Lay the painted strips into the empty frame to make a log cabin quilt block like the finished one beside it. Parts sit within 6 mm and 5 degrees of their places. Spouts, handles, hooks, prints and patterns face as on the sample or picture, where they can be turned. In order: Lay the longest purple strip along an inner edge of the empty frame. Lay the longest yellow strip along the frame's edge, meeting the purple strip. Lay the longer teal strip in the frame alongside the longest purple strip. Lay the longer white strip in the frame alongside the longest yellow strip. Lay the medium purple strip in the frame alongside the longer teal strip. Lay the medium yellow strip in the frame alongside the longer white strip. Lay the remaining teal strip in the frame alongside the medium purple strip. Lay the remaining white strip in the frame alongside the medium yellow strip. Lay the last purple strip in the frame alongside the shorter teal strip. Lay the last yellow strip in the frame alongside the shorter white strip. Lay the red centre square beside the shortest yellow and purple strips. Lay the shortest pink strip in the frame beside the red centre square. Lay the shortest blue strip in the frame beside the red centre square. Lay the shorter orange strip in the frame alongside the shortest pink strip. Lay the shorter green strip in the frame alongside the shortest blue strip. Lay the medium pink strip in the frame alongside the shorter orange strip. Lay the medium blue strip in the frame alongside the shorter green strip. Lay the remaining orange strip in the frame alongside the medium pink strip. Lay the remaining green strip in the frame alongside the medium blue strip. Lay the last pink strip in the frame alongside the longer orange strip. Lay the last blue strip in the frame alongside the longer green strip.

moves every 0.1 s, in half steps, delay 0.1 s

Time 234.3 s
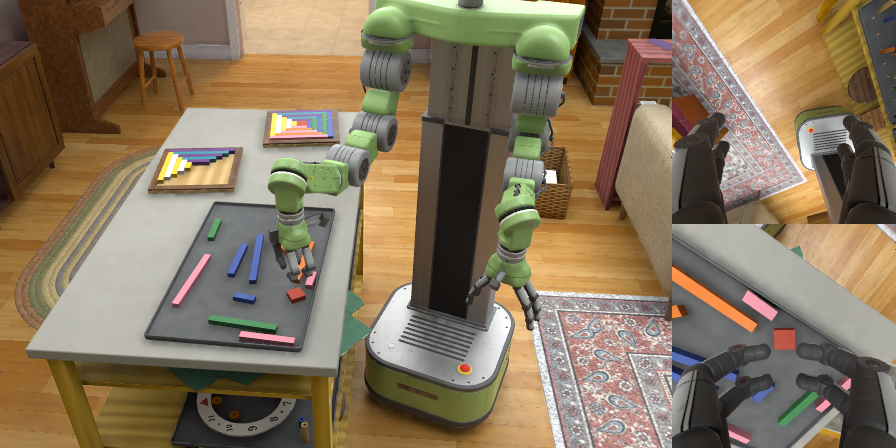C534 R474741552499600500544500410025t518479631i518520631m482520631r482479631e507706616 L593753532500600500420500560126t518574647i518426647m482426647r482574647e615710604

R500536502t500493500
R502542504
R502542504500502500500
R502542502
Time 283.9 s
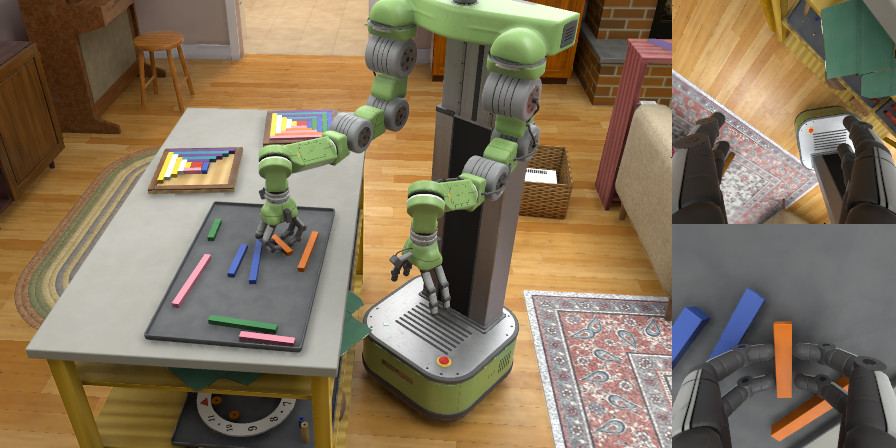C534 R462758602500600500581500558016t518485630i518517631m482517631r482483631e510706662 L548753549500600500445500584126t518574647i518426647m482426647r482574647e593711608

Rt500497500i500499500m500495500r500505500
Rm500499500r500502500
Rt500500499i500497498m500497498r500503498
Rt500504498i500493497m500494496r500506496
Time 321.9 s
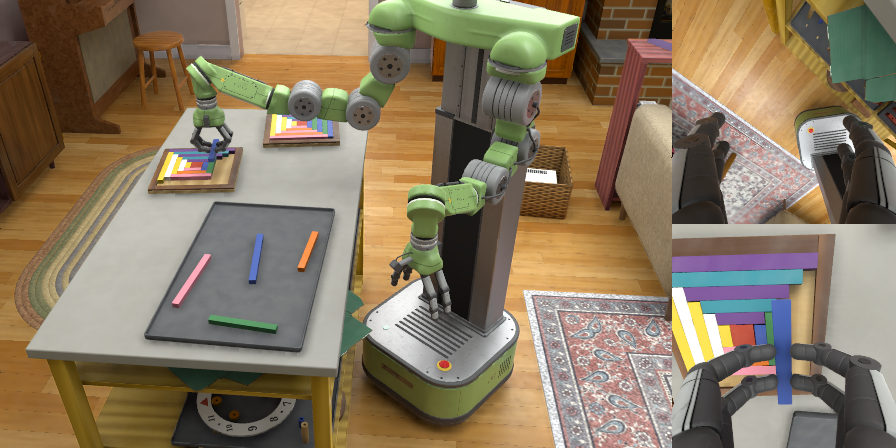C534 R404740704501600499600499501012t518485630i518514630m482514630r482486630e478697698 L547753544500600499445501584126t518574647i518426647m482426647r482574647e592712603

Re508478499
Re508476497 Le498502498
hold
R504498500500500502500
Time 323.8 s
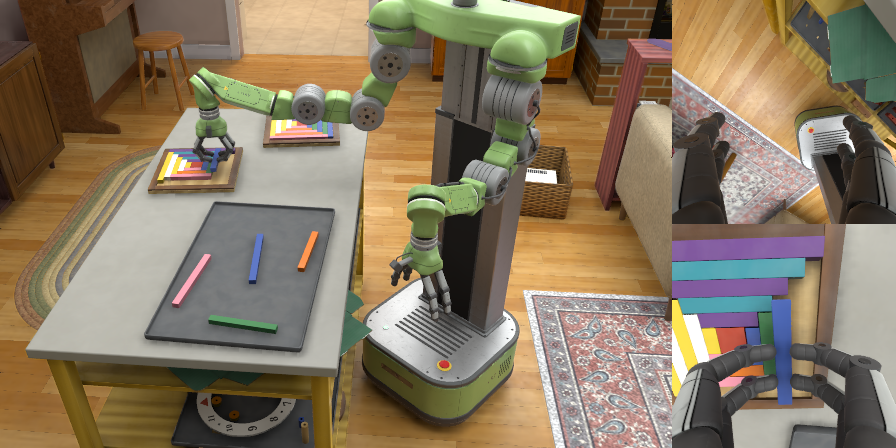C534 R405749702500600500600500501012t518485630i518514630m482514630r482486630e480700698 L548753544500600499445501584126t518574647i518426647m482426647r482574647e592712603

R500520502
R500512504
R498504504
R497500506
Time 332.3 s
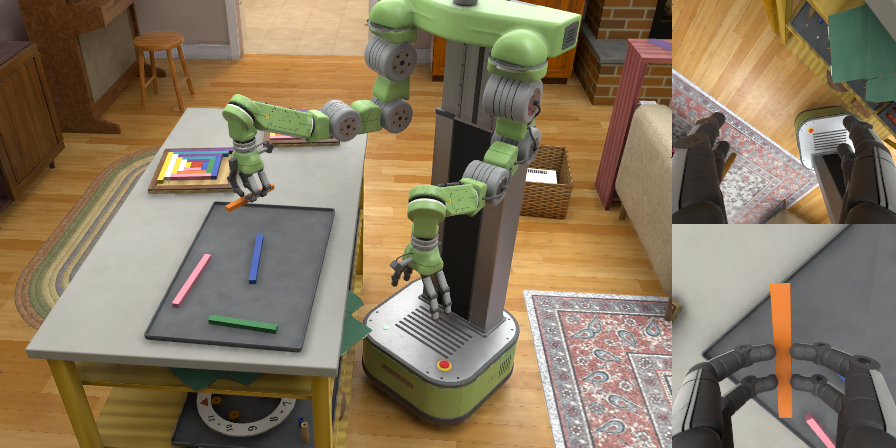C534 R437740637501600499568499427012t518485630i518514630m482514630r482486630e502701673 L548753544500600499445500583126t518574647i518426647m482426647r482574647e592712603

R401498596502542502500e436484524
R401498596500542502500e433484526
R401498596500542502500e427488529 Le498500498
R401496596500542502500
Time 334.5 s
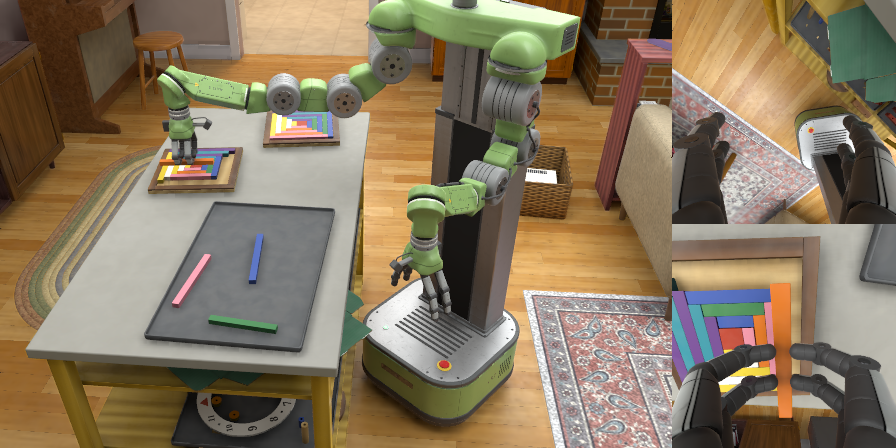C534 R386740686500600500501500400012t518485630i518514630m482514630r482485630e463688690 L548753544500600499445501584126t518574647i518426647m482426647r482574647e592712603

R509550493
R507544495502502500500e505518495
R506538497
R504530500
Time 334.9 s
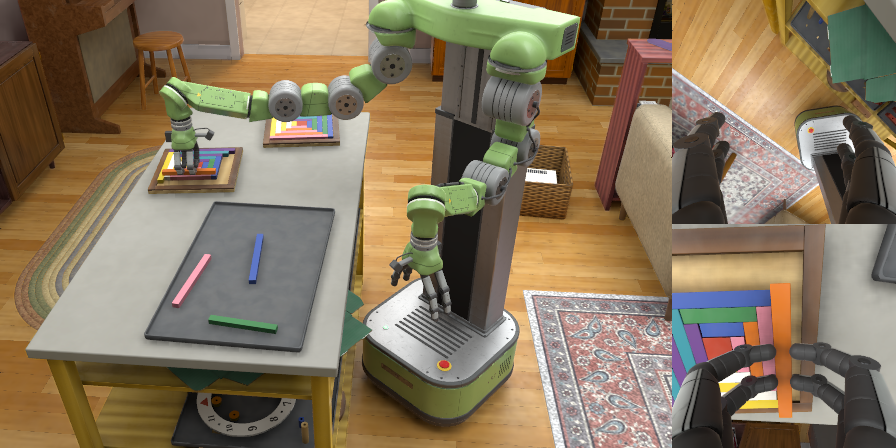C534 R387749685500600500500500400012t518485630i518514630m482514630r482485630e464693689 L548753544500600500445501584126t518574647i518426647m482426647r482574647e592712603

R502520502
R500512504
R498504504m500495498r500508496
R498500504
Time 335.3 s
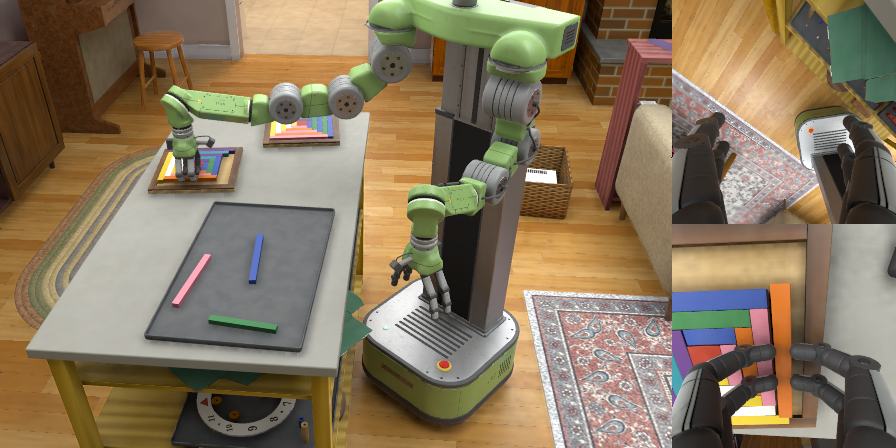C534 R387754685500600500500500400012t518485630i518514630m482514630r482485630e464695689 L548753544500600499445501584126t518574647i518426647m482426647r482574647e592712603

R498496504
hold
hold
hold
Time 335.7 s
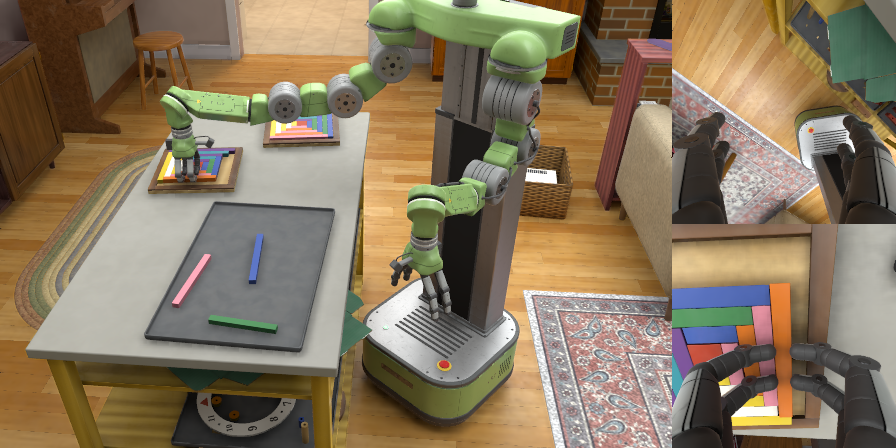C534 R386754686500600500500500400012t518485630i518514630m482514630r482486630e463694690 L548753544500600499445501584126t518574647i518426647m482426647r482574647e592712603

R502498500t500502499i500496498m500497499r500504498
Rt500499500i500499500m500499500r500501500
Ri500501500m500501500r500499500
R502494500t500498500i500502500m500502500r500498500
R504484500t500497500i500503500m500503500r500497500
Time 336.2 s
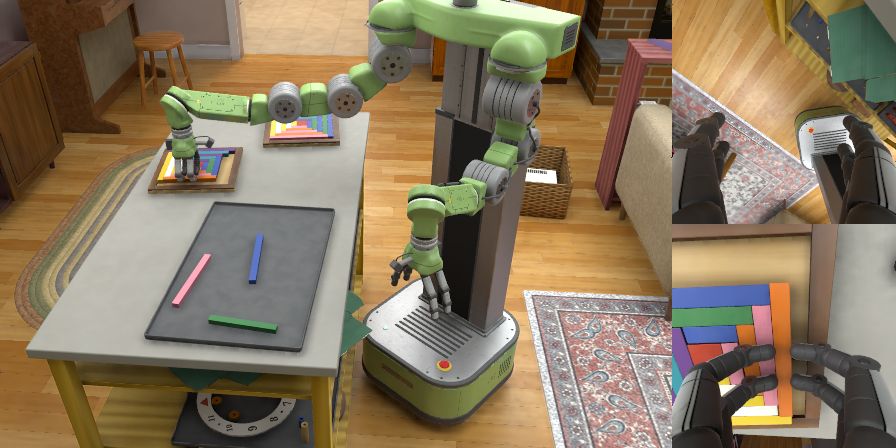C534 R386755686500600500500500400013t518485630i518514630m482514630r482486630e463695690 L548753544500600499445501584126t518574647i518426647m482426647r482574647e592712603

R504472500t500496500i500506500m500505500r500495500
R507460491498502500500
R512450478500504500500t500498500m500503500
R517450456500508500500t500499501i500502501
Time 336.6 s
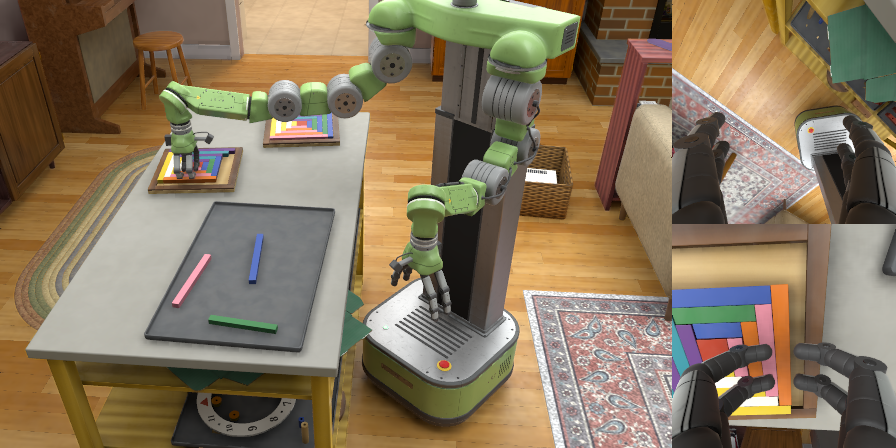C534 R386750685500600500500500400022t518481630i518518630m482518630r482481630e464693690 L548753544500600499445501584126t518574647i518426647m482426647r482574647e592712603

R524456435500512500500
R532468412500518500500m500501500
R536476395500522500500
R539486387500522498500
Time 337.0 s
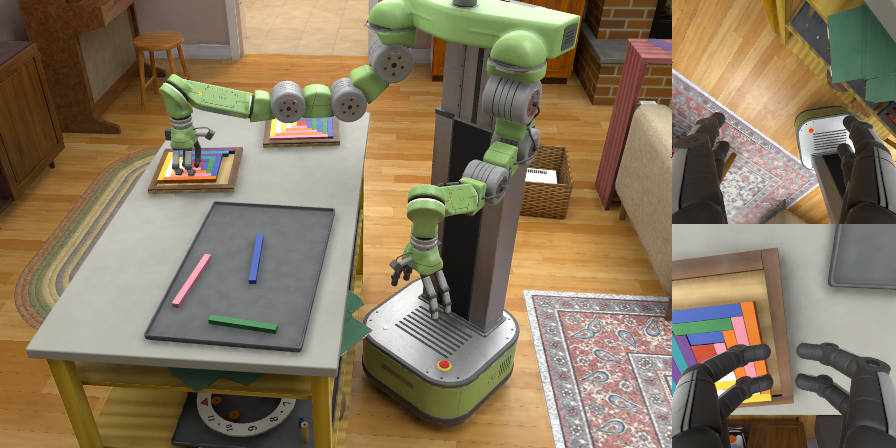C534 R390741672499600500491500400025t518480631i518520631m482520630r482480630e466692683 L548753544500600499445501584126t518574647i518426647m482426647r482574647e592712603

R541494386500522498500
R539498389500522500500
R539498389500522500500
R539498387498522500500
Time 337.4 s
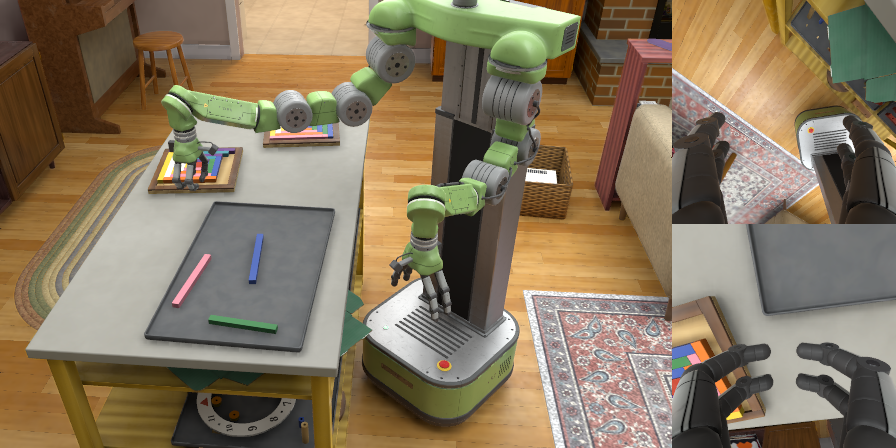C534 R398740649500600501475500403025t518480631i518520631m482520630r482480630e470694672 L548753544500600499445501584126t518574647i518426647m482426647r482574647e592712603

R539496387498522500500
R539498389498522500500
R539498389498522500500
R536498397500520500500
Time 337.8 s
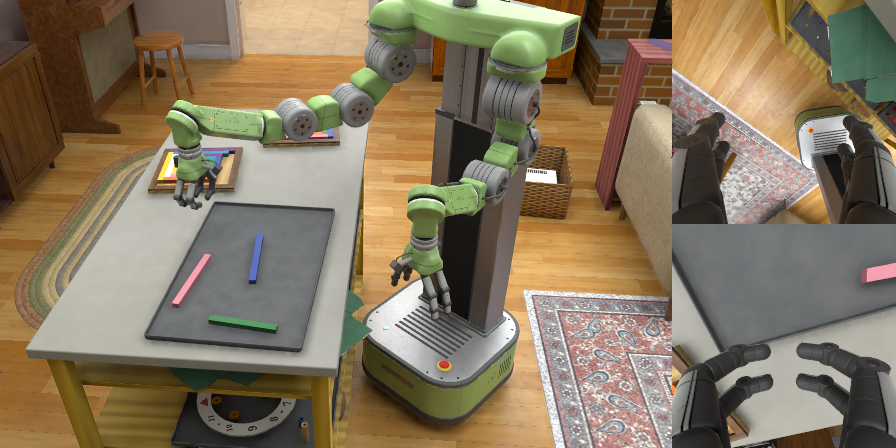C534 R405740625500600500460500409025t518480631i518520631m482520630r482480630e473694660 L548753544500600499445501584126t518574647i518426647m482426647r482574647e592712603

R532496410500518500500
R524498431498514500500
R519498453498510500500
R510498479
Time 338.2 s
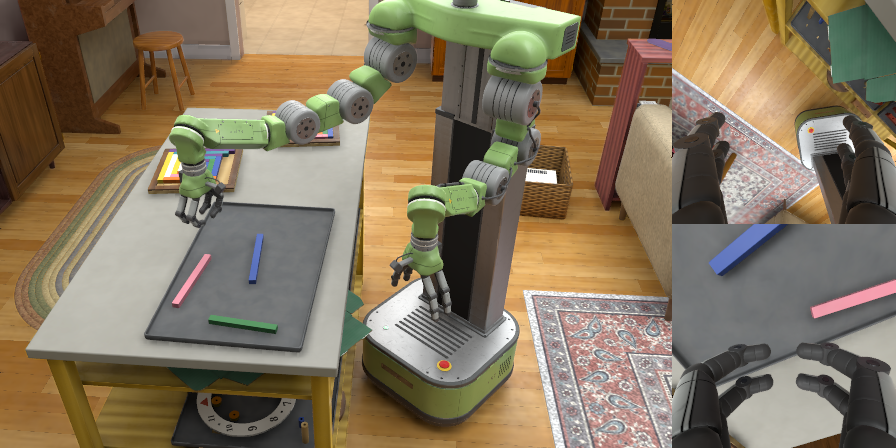C534 R412740605500600501448501415025t518480631i518520631m482520630r482480630e474690649 L548753544500600500445501584126t518574647i518426647m482426647r482574647e593712603

hold
R502498504
hold
B500500501
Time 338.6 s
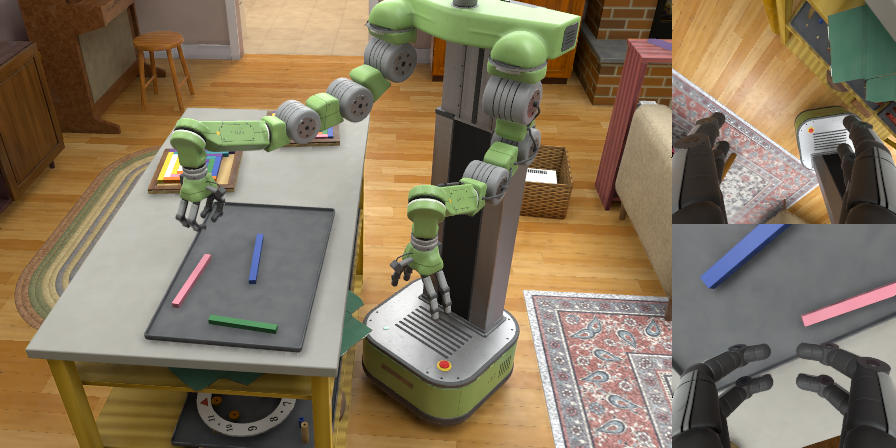C534 R413740602500600500446500416025t518480631i518520631m482520630r482480630e474689647 L548753544500600500445501584126t518574647i518426647m482426647r482574647e593712603

B503502509
B509505525
B516510543
B521513557
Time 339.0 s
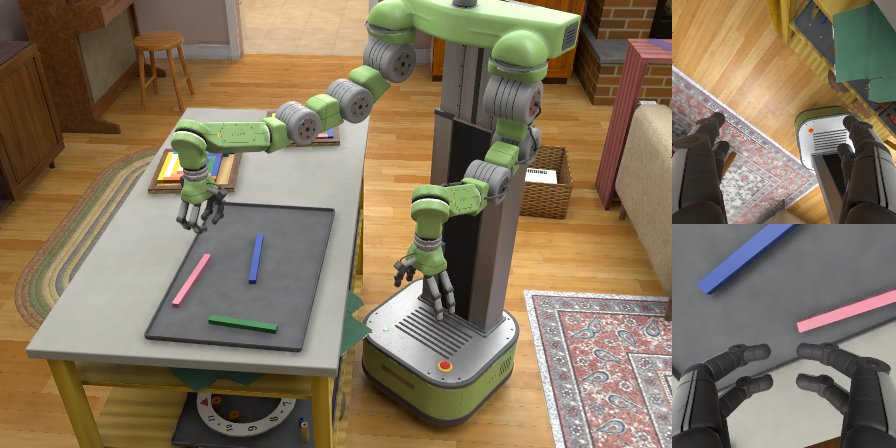C534 R414739597500600500449500414025t518480631i518520631m482520630r482480630e475689643 L551752542500600499443501582126t518574647i518426647m482426647r482574647e594712602

B524516566
B524516569
B523516566
B520513557
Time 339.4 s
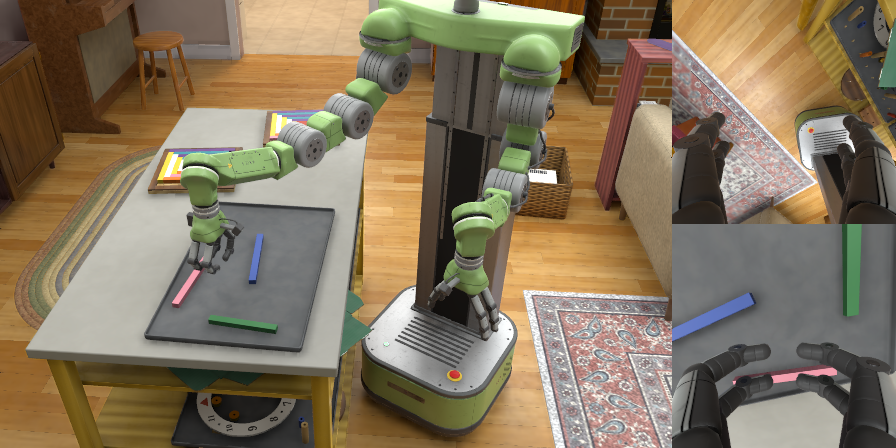C534 R429740554500600500465500406025t518480631i518520631m482520630r482480630e480689612 L573753525500600500429500570126t518574647i518426647m482426647r482574647e605712593

B515510544
B509506527
hold
hold
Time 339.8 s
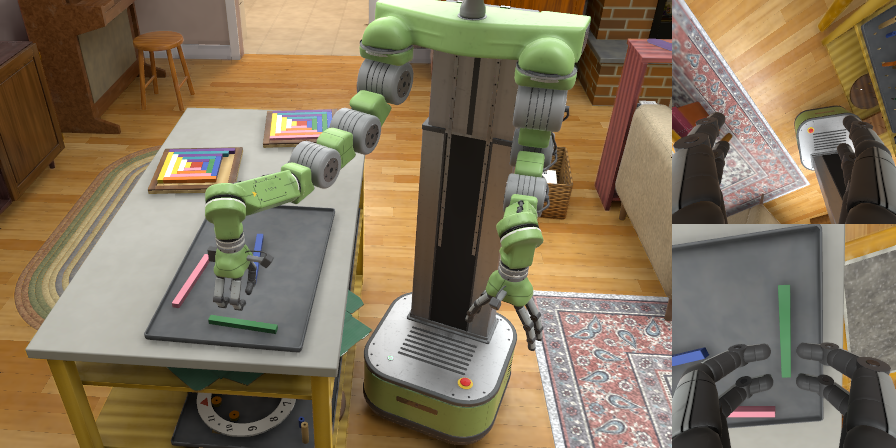C534 R445740526500600501478500402025t518480631i518520631m482520630r482480630e488690590 L592753517500600500420500560126t518574647i518426647m482426647r482574647e614712589

hold
hold
hold
hold
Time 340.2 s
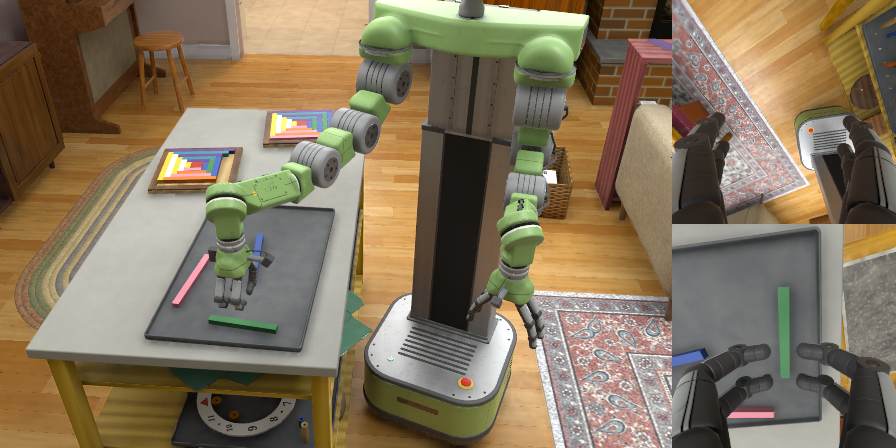C534 R444739527500600500478500402025t518480631i518520631m482520630r482480630e488690590 L591752518500600499420501560126t518574647i518426647m482426647r482574647e614712589

hold
hold
hold
R502520504
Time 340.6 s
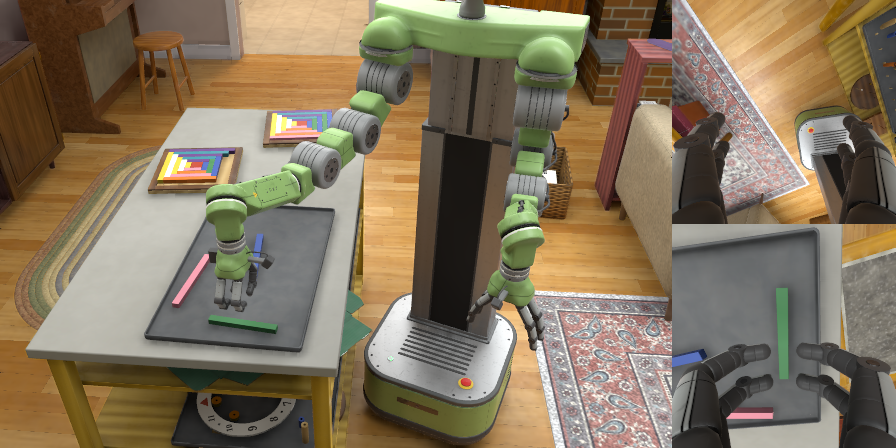C534 R445740527500600500478500402025t518480631i518520631m482520630r482480630e488689590 L592753517500600500420500560126t518574647i518426647m482426647r482574647e614712589

R502544502
R504560502
R502558502
R502552504
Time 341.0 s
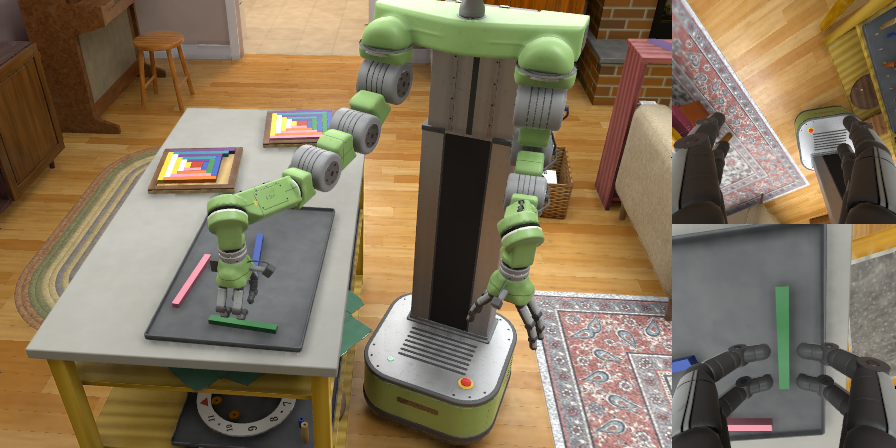C534 R445747527500600500478500402025t518480631i518520631m482520630r482480630e488693590 L592753517500600500420500560126t518574647i518426647m482426647r482574647e614712589

R502540504
R502528504
R502518502
R502508502
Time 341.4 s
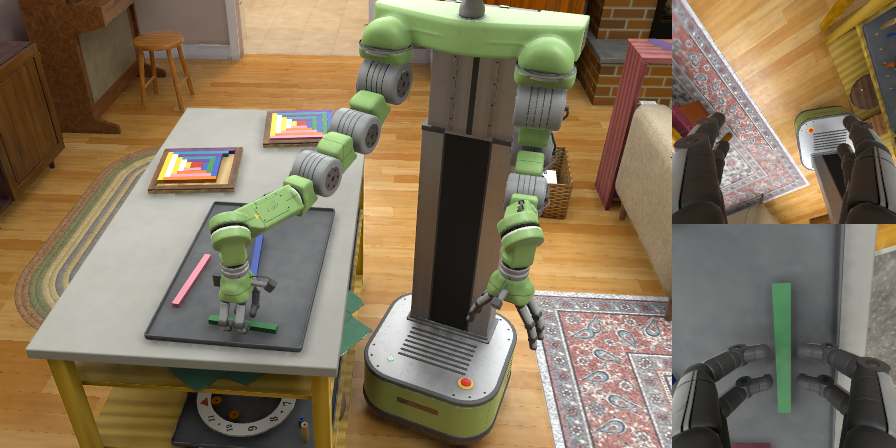C534 R445757527500600500478500402025t518480631i518520631m482520630r482480630e488696591 L591753518500600500420501560126t518574647i518426647m482426647r482574647e614712589

hold
R502498504
hold
Rt500503500i500497500m500497500r500502500
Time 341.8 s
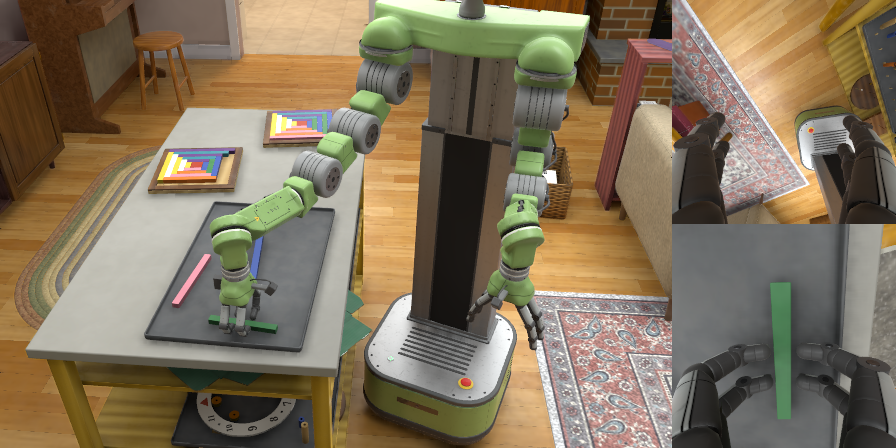C534 R445758527500600500478500402025t518480631i518520631m482520630r482480630e488696591 L592753517500600500420500560126t518574647i518426647m482426647r482574647e614712589

Rt500505500i500495500m500495500r500505500
Rt500505500i500495500
Rt500504500i500495500m500495500r500505500
Ri500495500m500495500r500505500
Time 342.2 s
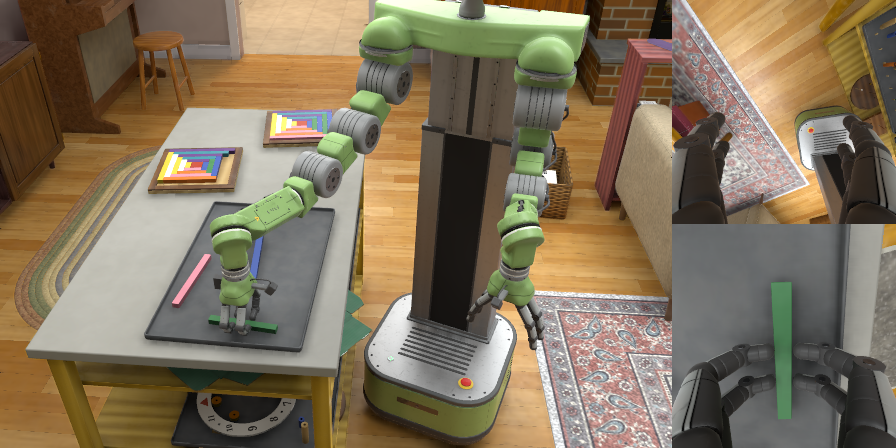C534 R445758527500600500478500402017t518484631i518517631m482517630r482484630e488697591 L592753518500600500420500560126t518574647i518426647m482426647r482574647e614712589

Rt500498500i500499500m500495500r500502500
Rt500500499i500497498m500498499r500502499
Rt500502498i500495497m500496497r500505497
R502498502i500495497m500496497
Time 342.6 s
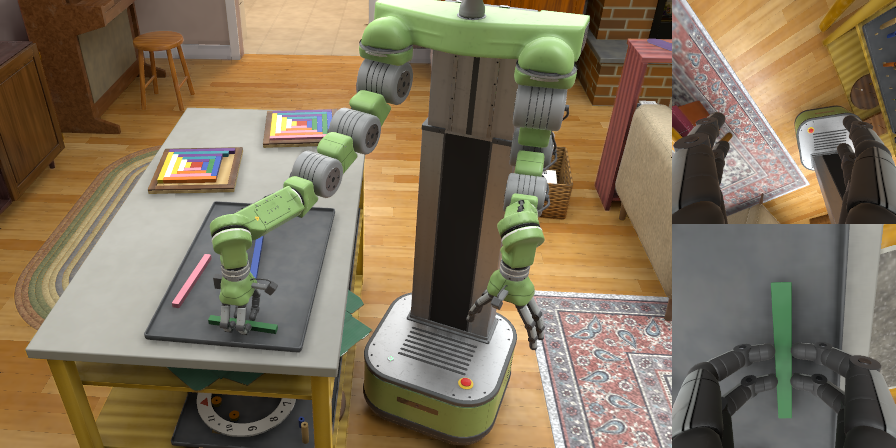C534 R445758527500600500478500402015t518484631i518515631m482514631r482485631e488697591 L592753518500600500420500560126t518574647i518426647m482426647r482574647e614712589

R502484502
R501468506
R498448514500504500500i500495498m500495498r500506497
R497440529500506500500t500503498i500494497m500494497r500507496
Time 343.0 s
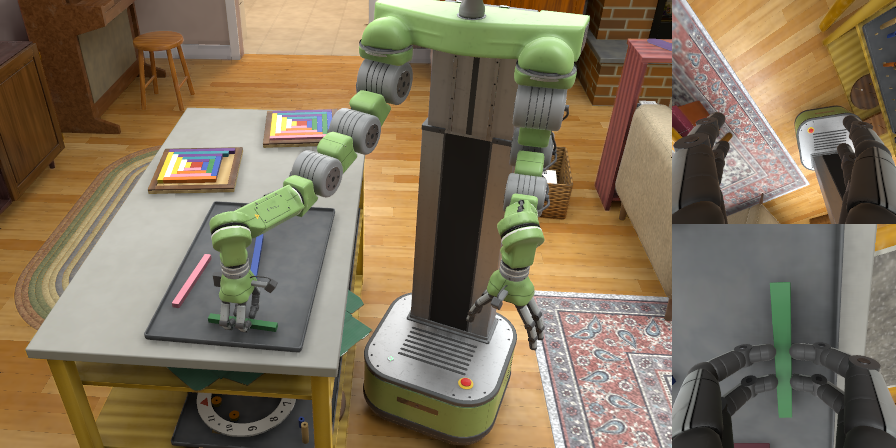C534 R445755527500600500478500402012t518485630i518513630m482514630r482485630e488696591 L591753517500600500420500560126t518574647i518426647m482426647r482574647e614712589

R492438551500510500500r500508496
R487446578500516500500i500493497
R480458605500522500500i500493496
R474472624502526498500
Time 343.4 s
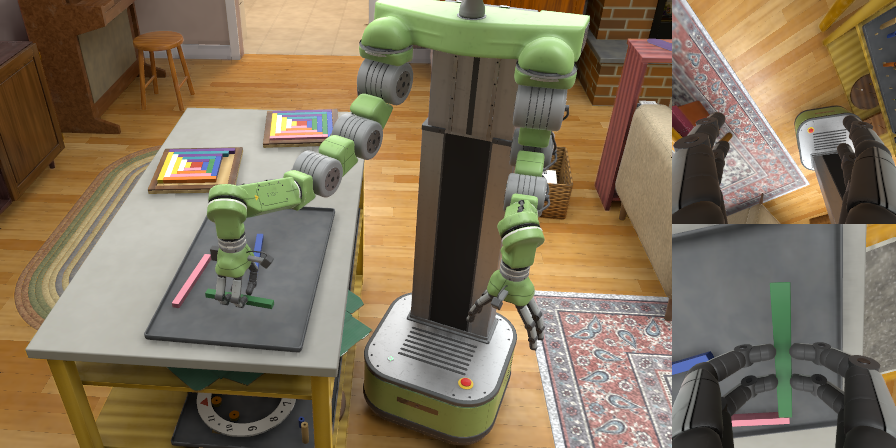C534 R443743536499600499471499404012t518485630i518513630m482514630r482485630e488700597 L592753517500600500420500560126t518574647i518426647m482426647r482574647e614712589

R473486632502528498500
R474494634502530500500
R474498634504530500500
R474498634504530498500
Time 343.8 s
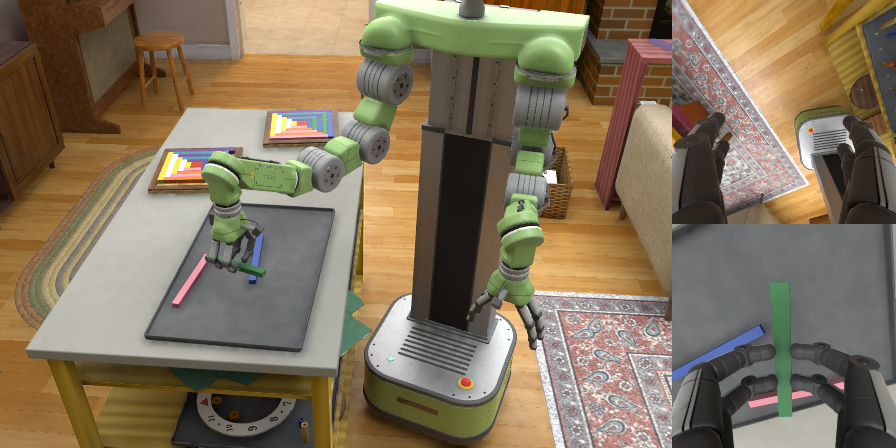C534 R438740562499600498453498412012t518485630i518513630m482514630r482485630e489706613 L591753518500600500420500560126t518574647i518426647m482426647r482574647e614712589

R474500634502528498500
R474500634502528500500
R474500634502528500500
R474500634502530500500
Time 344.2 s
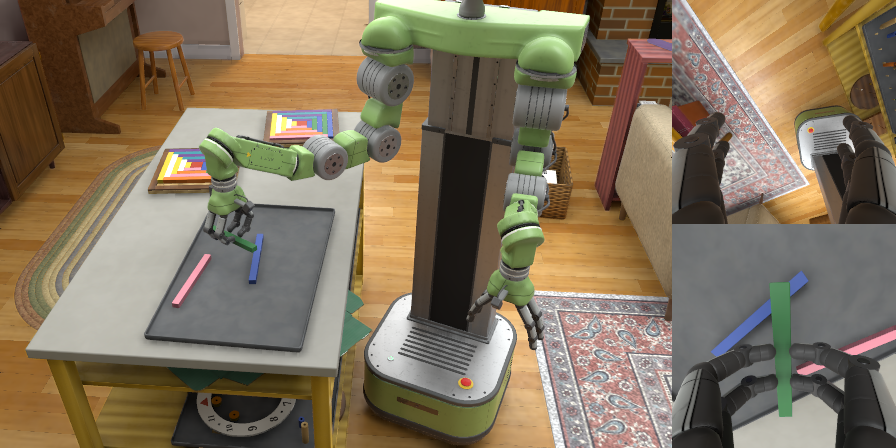C534 R432739589499600499436499423012t518485630i518513630m482514630r482485630e492705629 L591753518500600500420500560126t518574647i518426647m482426647r482574647e614712588

R474500634502530498500
R474500634504530498500
R474500634504528500500
R473500632502528500500
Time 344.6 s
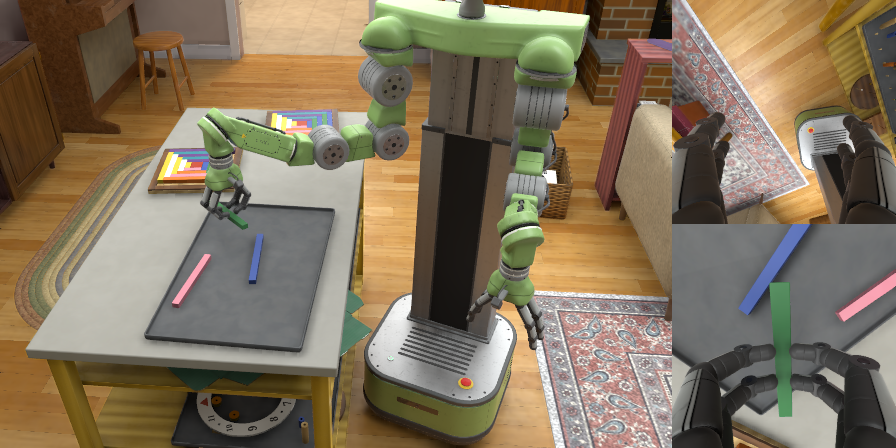C534 R426739617500600499421500438012t518485630i518513630m482514630r482485630e494705642 L591753518500600500420500560126t518574647i518426647m482426647r482574647e614712588

R473498632502528500500
R473498632502528500500
R473498632502528500500
R475498632500528502500
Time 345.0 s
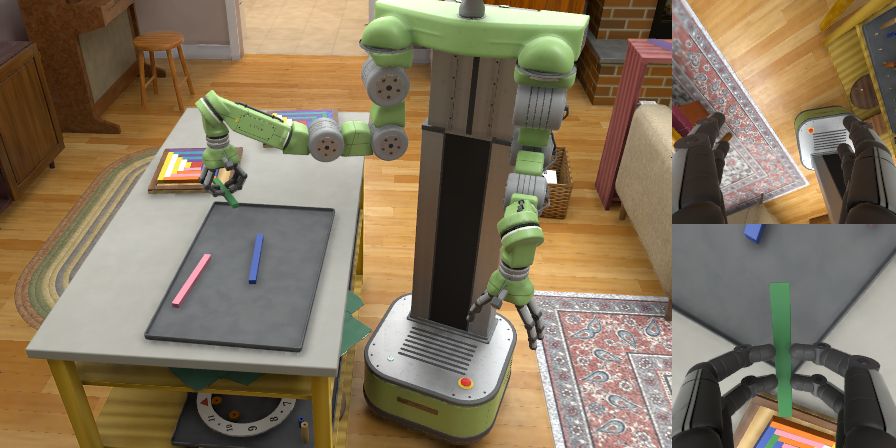C534 R420740644500600500411500455012t518485630i518513630m482514630r482485630e492705651 L591753518500600500420500560126t518574647i518426647m482426647r482574647e614712588

R475498630500528502500
R475498630502528502500
R473498630502528500500
R475498630502528500500
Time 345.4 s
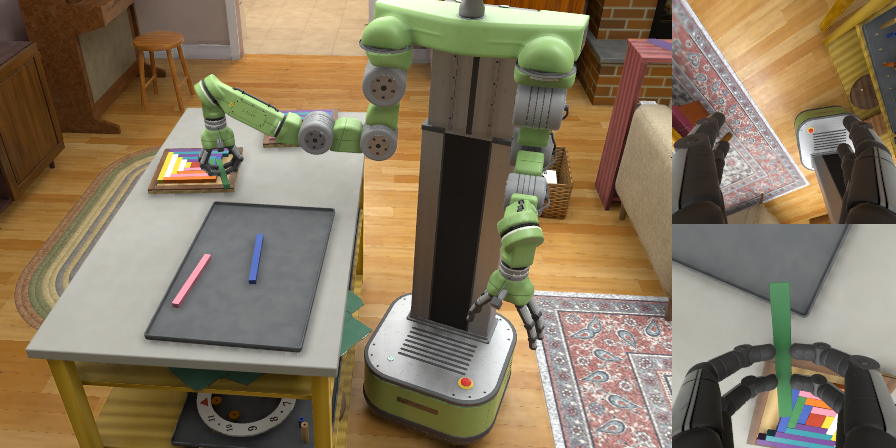C534 R415740671500600499403500474012t518485630i518513630m482514630r482485630e486704662 L591753518500600500420500560126t518574647i518426647m482426647r482574647e614712588

R478498621502526502500
R480498607502524502500
R485496580502518502500
R490496554502512502500
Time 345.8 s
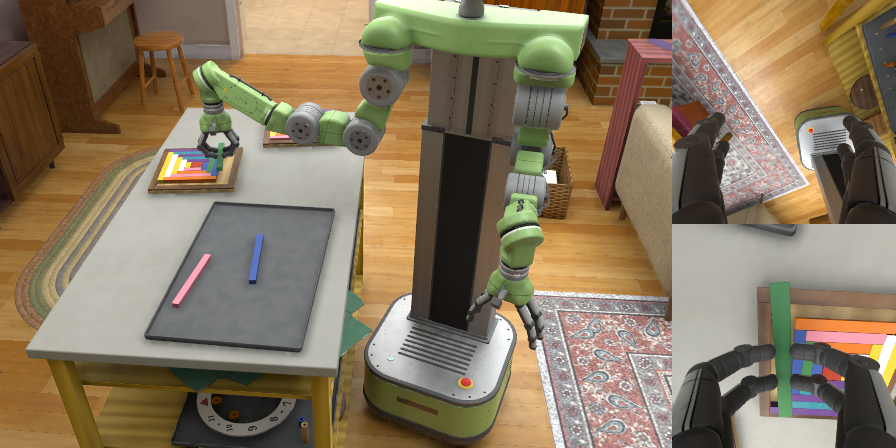C534 R409740697501600499400501493012t518485630i518513630m482514630r482485630e478703674 L591753518500600500420501560126t518574647i518426647m482426647r482574647e613712588

R495496527
R499498508500502502500
R502498500
hold
